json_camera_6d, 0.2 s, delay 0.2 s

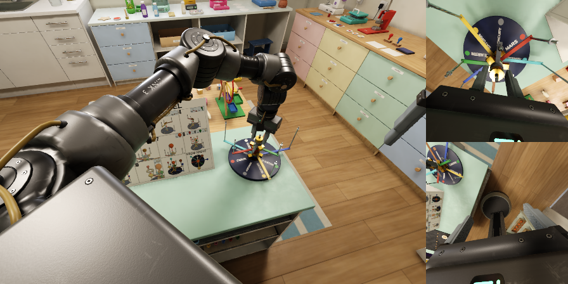R 327 17 269, 0 67 74, 81 44 -39, 110. L 182 -15 746, 0 67 74, -80 -45 40, 37. Base. Head 36 48. Camera 683, 0 -67 -74
{"right": {"position": [0.327, 0.017, 0.269], "rotation": [0.588, -0.602, 0.540, 0.809, 0.437, -0.393], "gripper": 0.110}, "left": {"position": [0.182, -0.015, 0.746], "rotation": [-0.603, 0.592, -0.535, -0.798, -0.451, 0.400], "gripper": 0.037}, "base": [0.000, 0.000, 0.000], "head": [0.629, 0.839]}

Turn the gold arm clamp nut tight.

{"right": {"position": [0.327, 0.017, 0.269], "rotation": [0.588, -0.602, 0.540, 0.809, 0.438, -0.393], "gripper": 0.110}, "left": {"position": [0.182, -0.014, 0.746], "rotation": [-0.603, 0.592, -0.535, -0.798, -0.451, 0.401], "gripper": 0.016}, "base": [0.000, 0.000, 0.000], "head": [0.628, 0.838]}
